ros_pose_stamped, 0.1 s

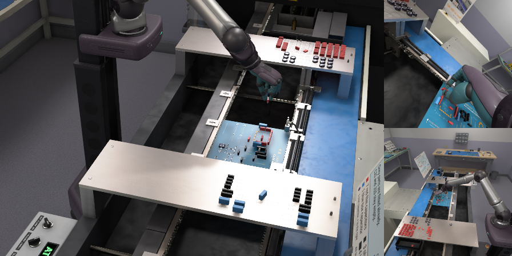R 650 -267 251, 3 1 -100, 99 13 3, 0, tips 15 39 124, 16 55 126, 6 44 67, -10 42 59, -22 41 53. Base. Camera 823 -1840 1196, -22 79 -57, 96 27 1
pose: {position: {x: 0.6497, y: -0.2671, z: 0.2515}, orientation: {x: 0.659, y: 0.752, z: 0.013, w: 0.007}}
gripper: {position: 0.0000}
thumb: {thumb_x: 0.0154, thumb_y: 0.0386, thumb_z: 0.1239}
index: {index_x: 0.0163, index_y: 0.0550, index_z: 0.1256}
middle: {middle_x: 0.0064, middle_y: 0.0437, middle_z: 0.0666}
ring: {ring_x: -0.0103, ring_y: 0.0415, ring_z: 0.0591}
little: {little_x: -0.0215, little_y: 0.0408, little_z: 0.0531}
base: {forward: 0.0000, left: 0.0000, turn_left: 0.000}

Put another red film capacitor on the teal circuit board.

pose: {position: {x: 0.6523, y: -0.3126, z: 0.2213}, orientation: {x: 0.706, y: 0.708, z: 0.009, w: 0.010}}
thumb: {thumb_x: 0.0163, thumb_y: 0.0448, thumb_z: 0.1219}
index: {index_x: 0.0169, index_y: 0.0483, index_z: 0.1239}
middle: {middle_x: 0.0064, middle_y: 0.0436, middle_z: 0.0673}
ring: {ring_x: -0.0105, ring_y: 0.0417, ring_z: 0.0589}
little: {little_x: -0.0212, little_y: 0.0408, little_z: 0.0531}
